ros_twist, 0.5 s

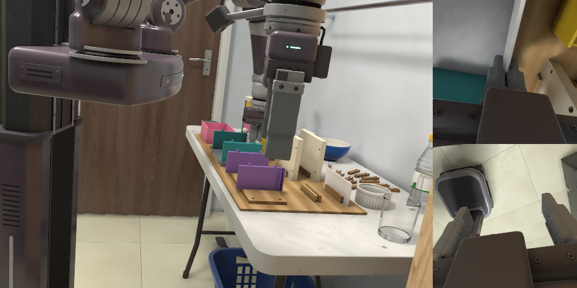R 344 -407 1022, 0 0 -100, 0 -100 0, 94. L 355 462 811, -1 0 -100, 96 27 -1, 7. Base. Camera 299 -908 1124, -5 97 -23, 99 8 11

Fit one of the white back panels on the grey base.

right_twist: {linear: {x: 0.000, y: 0.000, z: 0.000}, angular: {x: 0.00, y: 0.00, z: 0.00}}
right_gripper: {position: 0.094}
left_twist: {linear: {x: 0.000, y: -0.001, z: -0.007}, angular: {x: 0.00, y: 0.00, z: 0.00}}
left_gripper: {position: 0.023}
cmd_vel: {linear: {x: 0.000, y: 0.000}, angular: {z: 0.000}}
